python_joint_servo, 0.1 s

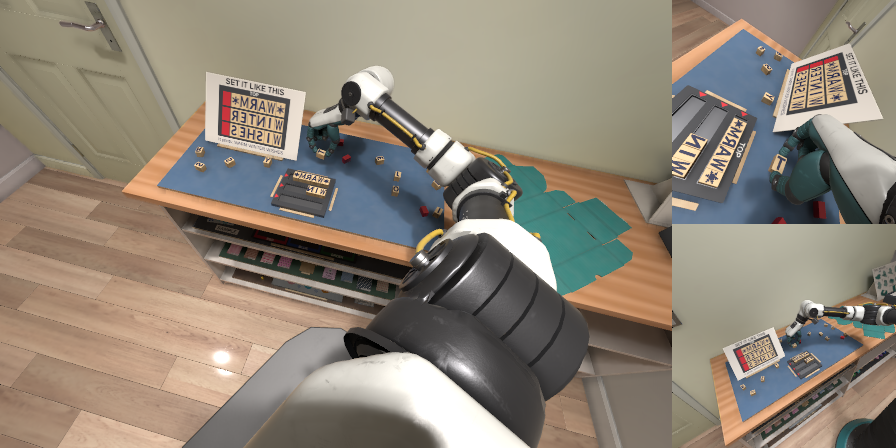R joints 16 63 95 78 -69 -17, 487 -480 67, -4 7 -100, 93 36 -1, 12, tips 16 29 123, 16 67 125, 6 45 62, -10 43 56, -22 42 51. Torso joints 267. Base. Head -47 52. Camera 90 -60 567, 34 -45 -83, -73 -68 7
arm.servo_j([0.285, 1.101, 1.650, 1.364, -1.198, -0.290])
arm.gripper.move(0.012)
arm.move_thumb(0.016, 0.029, 0.123)
arm.move_index(0.016, 0.067, 0.125)
arm.move_middle(0.006, 0.045, 0.062)
arm.move_ring(-0.010, 0.043, 0.056)
arm.move_little(-0.022, 0.042, 0.051)
torso.move(0.267)
base.move(0.000, 0.000, 0.000)
head.move(-0.821, 0.909)

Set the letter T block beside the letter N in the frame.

arm.servo_j([0.310, 1.164, 1.509, 1.571, -1.266, -0.653])
arm.move_middle(0.006, 0.044, 0.063)
arm.move_little(-0.021, 0.041, 0.051)
